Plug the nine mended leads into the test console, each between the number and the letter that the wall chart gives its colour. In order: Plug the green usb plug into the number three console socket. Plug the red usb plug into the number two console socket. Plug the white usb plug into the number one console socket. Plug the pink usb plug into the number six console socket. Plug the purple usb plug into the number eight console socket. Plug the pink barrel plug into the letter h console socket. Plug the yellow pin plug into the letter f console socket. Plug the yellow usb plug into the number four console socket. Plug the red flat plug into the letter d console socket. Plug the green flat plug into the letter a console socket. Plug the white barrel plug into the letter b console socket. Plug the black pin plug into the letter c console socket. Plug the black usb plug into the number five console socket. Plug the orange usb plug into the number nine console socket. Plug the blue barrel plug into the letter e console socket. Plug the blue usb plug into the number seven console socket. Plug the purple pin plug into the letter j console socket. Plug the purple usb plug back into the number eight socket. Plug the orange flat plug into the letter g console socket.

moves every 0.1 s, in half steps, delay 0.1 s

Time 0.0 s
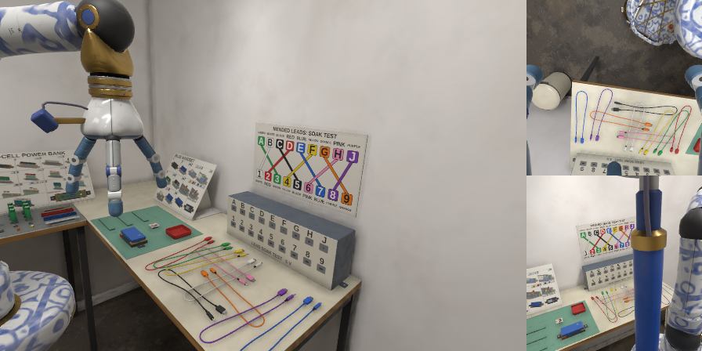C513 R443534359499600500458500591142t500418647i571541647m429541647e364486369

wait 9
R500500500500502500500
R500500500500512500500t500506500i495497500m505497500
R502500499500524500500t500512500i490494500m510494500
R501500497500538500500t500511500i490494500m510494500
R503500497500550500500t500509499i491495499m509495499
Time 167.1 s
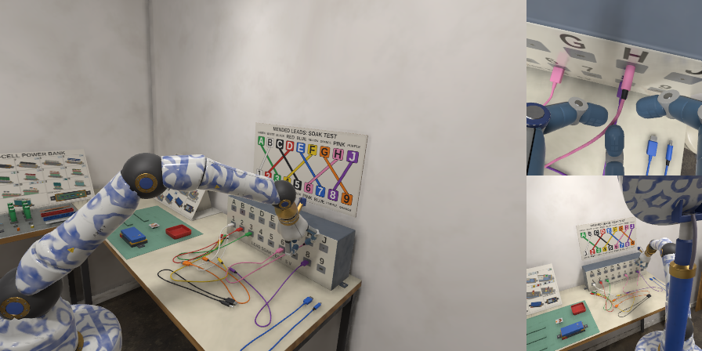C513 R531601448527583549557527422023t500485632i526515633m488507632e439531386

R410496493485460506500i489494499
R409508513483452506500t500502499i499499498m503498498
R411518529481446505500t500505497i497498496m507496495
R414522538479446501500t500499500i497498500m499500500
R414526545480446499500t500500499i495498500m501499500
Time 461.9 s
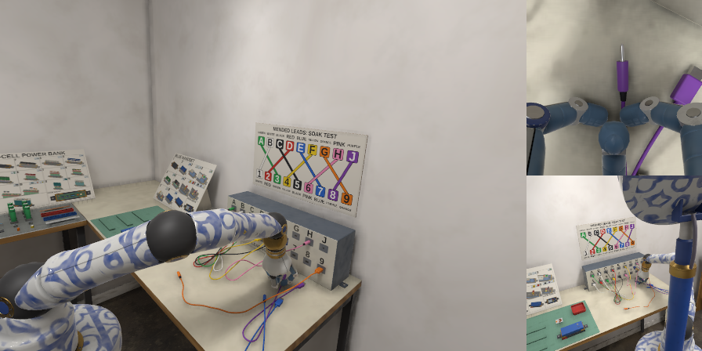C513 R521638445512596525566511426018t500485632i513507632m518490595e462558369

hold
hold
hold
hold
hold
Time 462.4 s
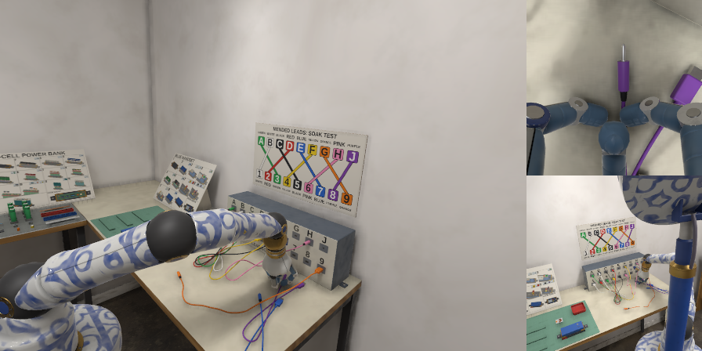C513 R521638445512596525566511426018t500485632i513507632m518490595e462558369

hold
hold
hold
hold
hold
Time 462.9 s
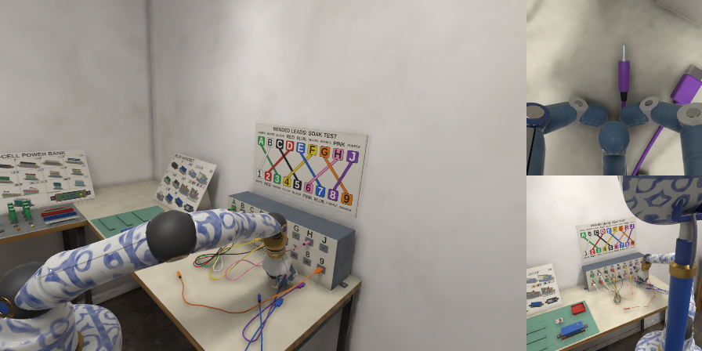C513 R521638445512596525566511426018t500485632i513507632m518490595e462558369

hold
hold
hold
hold
hold
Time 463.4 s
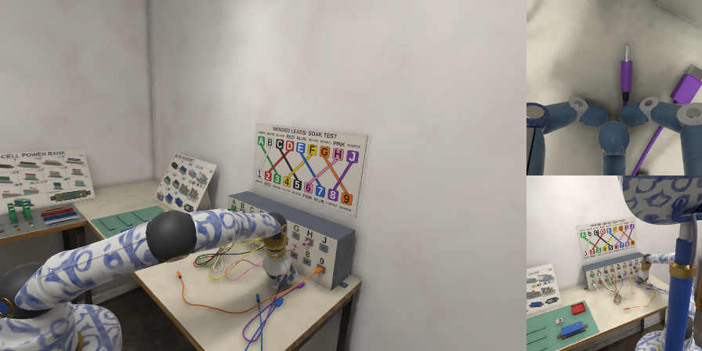C513 R521637445513596525566511426018t500485632i513507632m518490595e462558369

hold
hold
hold
hold
hold
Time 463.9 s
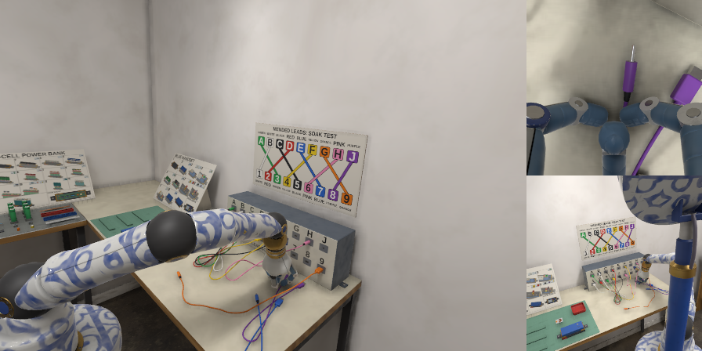C513 R521637445513596525566511426018t500485632i513507632m518490595e462558369

hold
hold
hold
hold
hold
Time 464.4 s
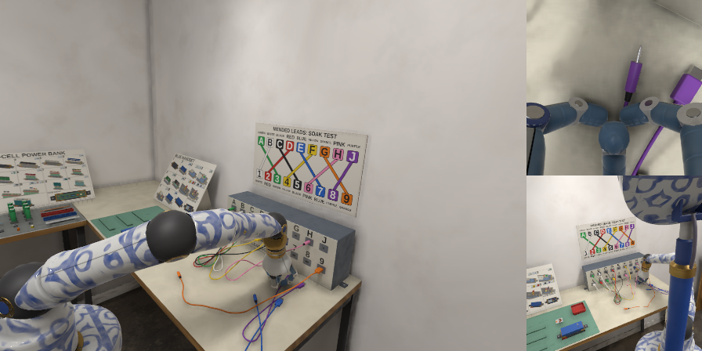C513 R521637445513596525566511426018t500485632i513507632m518490595e462558369

hold
R503498501500504500500
R506498504498508501500
R510498509496512501500
R511498513494518502500
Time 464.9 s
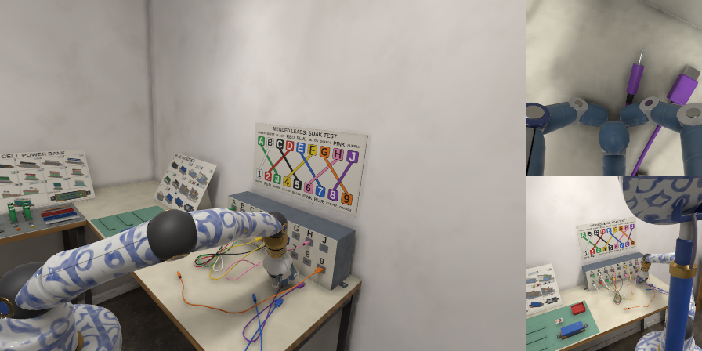C513 R522637446513596523562510422018t500485632i513507632m518490595e462558372

R514498514494520502500
R512500515494518500500
R507504508496512500500
R503508503
hold
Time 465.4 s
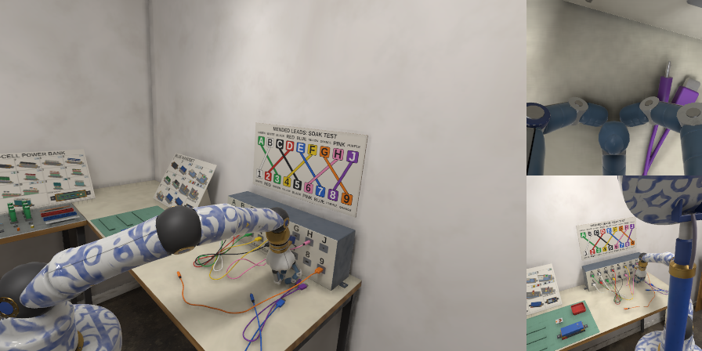C513 R525638449515597517551507414018t500485632i513507632m518490595e462559379

hold
hold
hold
hold
hold
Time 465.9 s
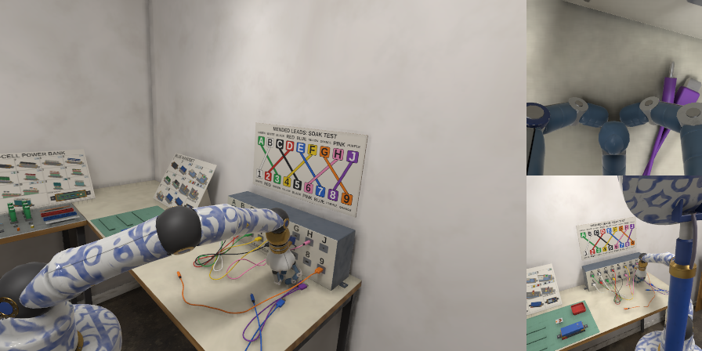C513 R525638449515597517551507414018t500485632i513507632m518490595e462559379

hold
hold
hold
hold
hold
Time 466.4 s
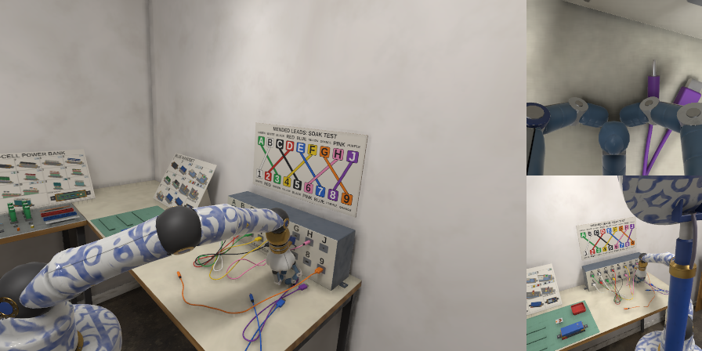C513 R525638449515597517551507414018t500485632i513507632m518490595e462559379

hold
hold
hold
hold
hold
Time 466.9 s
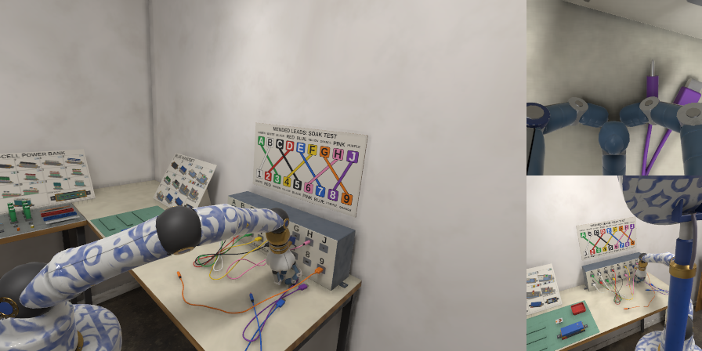C513 R525638449515597517551507414018t500485632i513507632m518490595e462559379

hold
hold
hold
hold
hold
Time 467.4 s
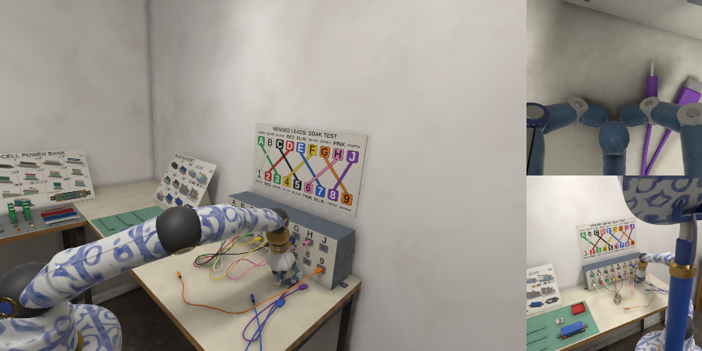C513 R525638449515597517551507414018t500485632i513507632m518490595e462559379

hold
hold
hold
hold
hold
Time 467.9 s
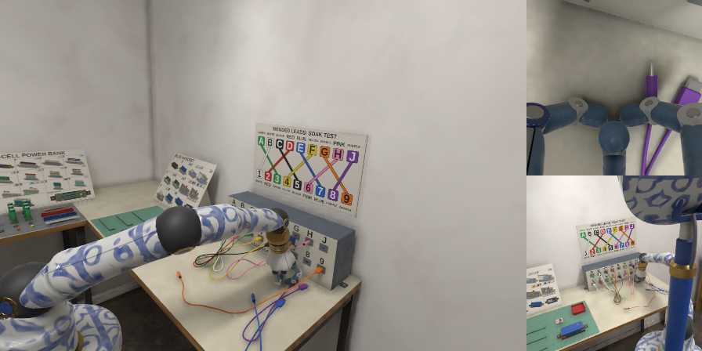C513 R525638449515597517551507414018t500485632i513507632m518490595e462559379

hold
hold
hold
hold
hold
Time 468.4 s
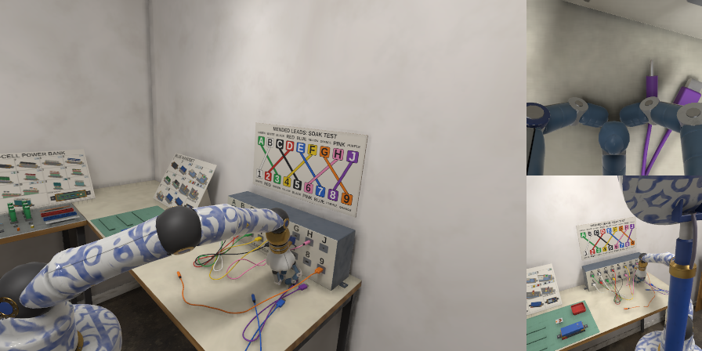C513 R525638449515597517551507414018t500485632i513507632m518490595e462559379

hold
hold
hold
hold
hold
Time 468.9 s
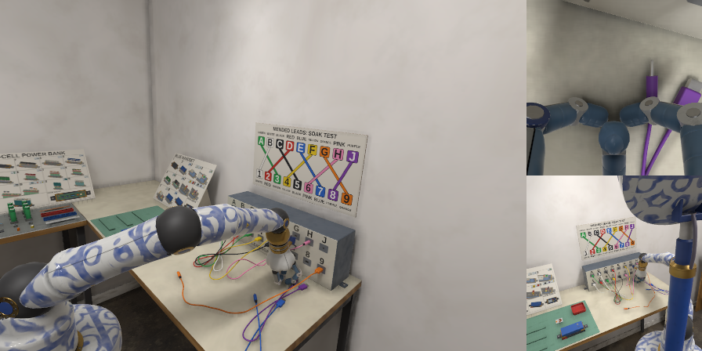C513 R525638449515597517551507414018t500485632i513507632m518490595e462559379

hold
hold
hold
hold
hold
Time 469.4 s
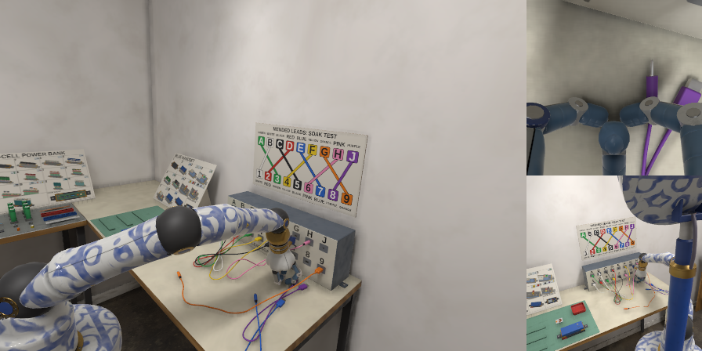C513 R525638449515597517551507414018t500485632i513507632m518490595e462559379

hold
hold
hold
hold
R499496498
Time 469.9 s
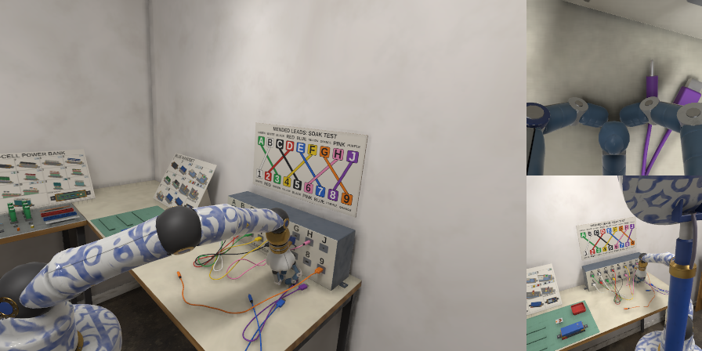C513 R525638449515597517551507414018t500485632i513507632m518490595e462559379

R499490496502500499500
R497480491508502499500
R497474480515506494500
R500476470518510491500
R503480467517512489500
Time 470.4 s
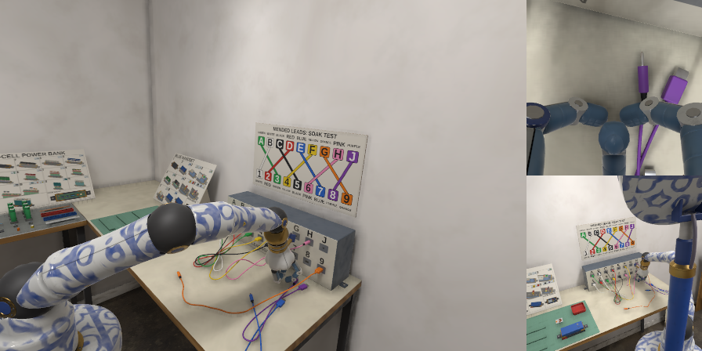C513 R525633445520595525548513413018t500484632i513507632m518490595e460554370

R504490477510508492500
hold
hold
hold
hold
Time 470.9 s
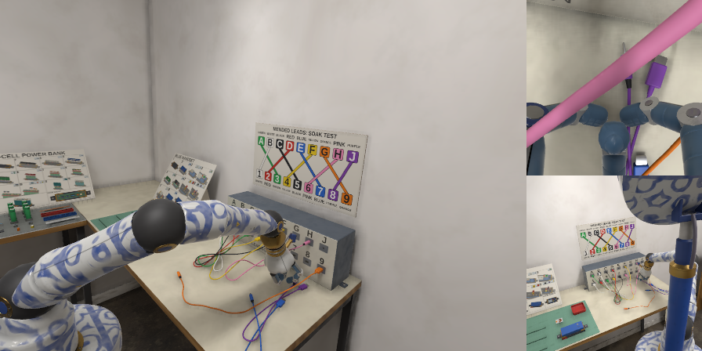C513 R525632442524593528545515412018t500485632i513507632m518490595e458551366

hold
hold
hold
hold
hold
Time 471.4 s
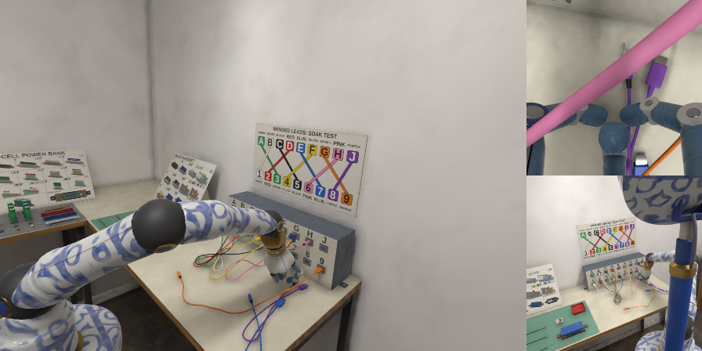C513 R525632442524593528545515412018t500485632i513507632m518490595e458551366

hold
hold
hold
hold
hold
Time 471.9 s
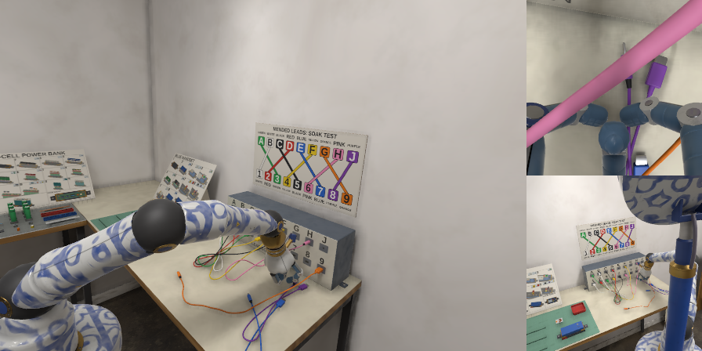C513 R525632442524593528545515412018t500485632i513507632m518490595e458551366

hold
hold
hold
hold
hold
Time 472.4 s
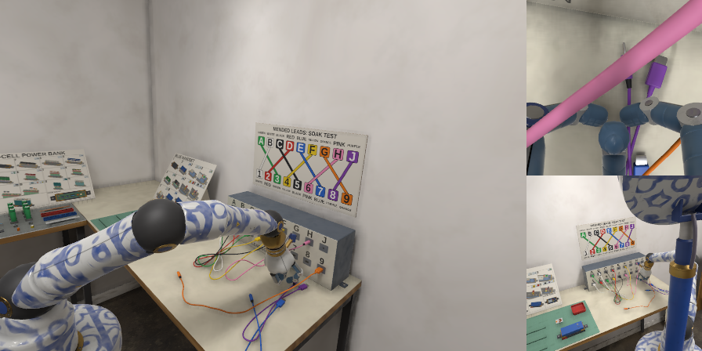C513 R525632442524593528545515412018t500485632i513507632m518490595e458551366

hold
hold
hold
hold
hold
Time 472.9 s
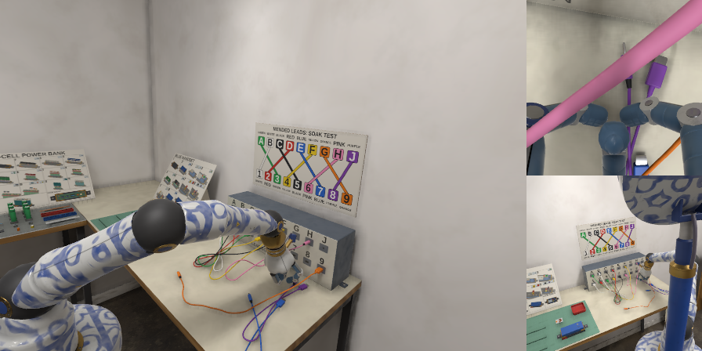C513 R525632442524593528545515412018t500485632i513507632m518490595e458551366

hold
hold
hold
hold
hold
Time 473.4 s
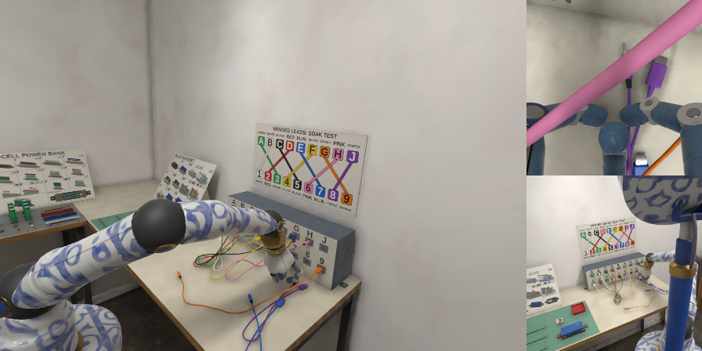C513 R525632442524593528545515412018t500485632i513507632m518490595e458551366

hold
hold
hold
hold
hold
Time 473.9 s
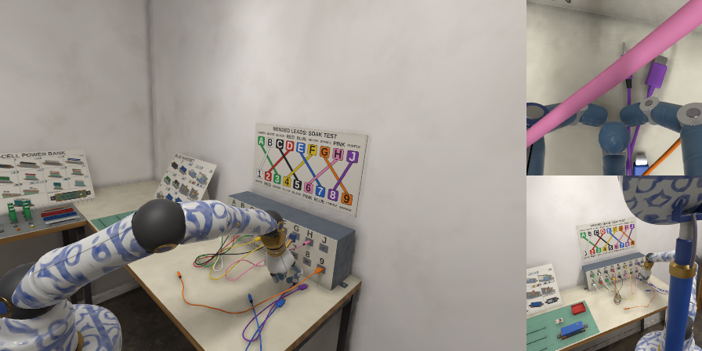C513 R525632442524593528545515412018t500485632i513507632m518490595e458551366

hold
hold
hold
hold
hold
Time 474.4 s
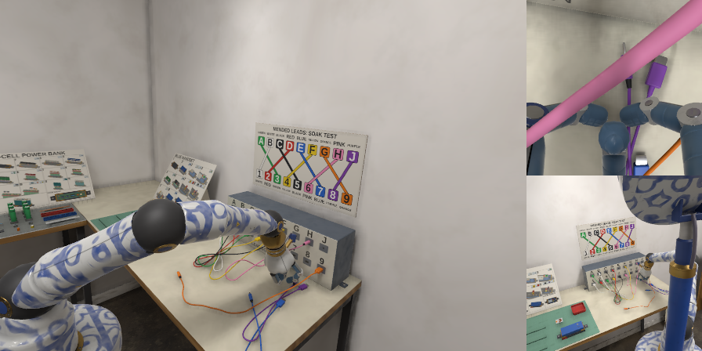C513 R525632442524593528545515412018t500485632i513507632m518490595e458551366

hold
hold
hold
hold
hold
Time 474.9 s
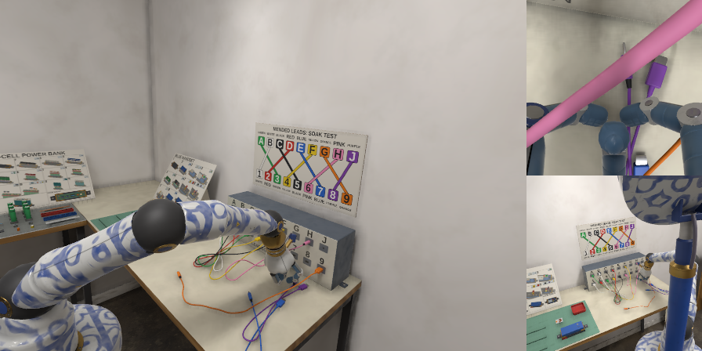C513 R525632442524593528545515412018t500485632i513507632m518490595e458551366

hold
R509510495
R518522491
R515526494
R504522499
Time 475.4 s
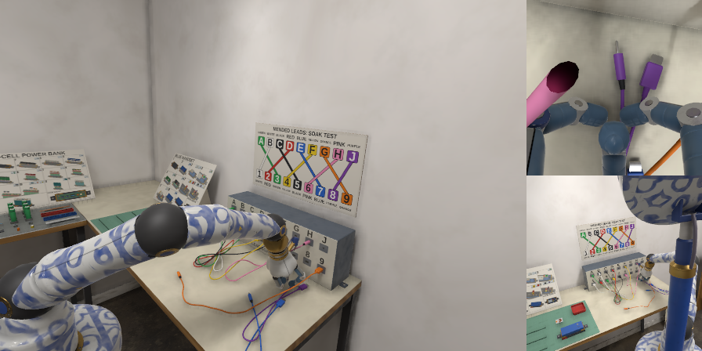C513 R528636441524593528545515412018t500485632i513507632m518490595e460554366

R497514503500498500500
R493508505499496503500
R488504509495490504500
R487502511491484505500
R495500515489478506500
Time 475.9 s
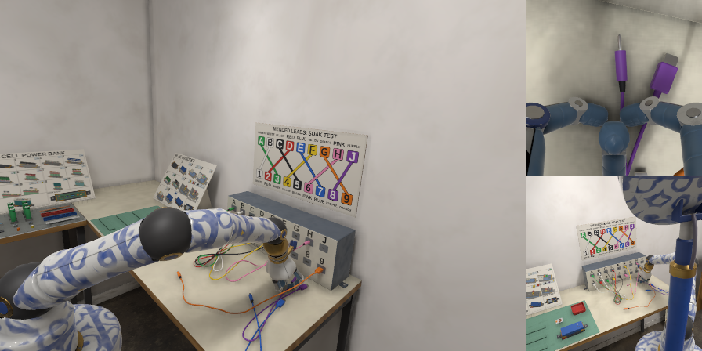C513 R525638443520594527551514415018t500485632i513507632m518490595e461556368

R503500518489474506500
R502500523489478504500
R498500522491484503500
R499500520493490503500
R504502516494494502500
